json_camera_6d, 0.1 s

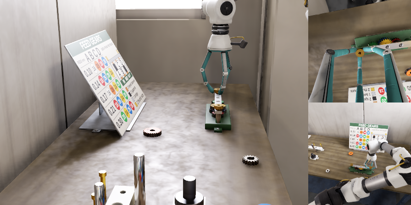R 231 -44 1410, 1 96 28, -74 19 -65, 24, tips 0 -17 199, 17 9 199, -15 10 199. Base. Camera 1324, -1 -96 -28
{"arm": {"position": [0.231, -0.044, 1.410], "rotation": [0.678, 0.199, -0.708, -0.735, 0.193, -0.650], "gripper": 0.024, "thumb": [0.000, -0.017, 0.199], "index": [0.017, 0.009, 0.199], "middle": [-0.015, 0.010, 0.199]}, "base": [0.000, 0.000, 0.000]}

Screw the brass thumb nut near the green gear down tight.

{"arm": {"position": [0.231, -0.045, 1.410], "rotation": [0.678, 0.199, -0.708, -0.735, 0.194, -0.650], "gripper": 0.009, "thumb": [0.000, -0.013, 0.197], "index": [0.009, 0.005, 0.197], "middle": [-0.009, 0.005, 0.197]}, "base": [0.000, 0.000, 0.000]}
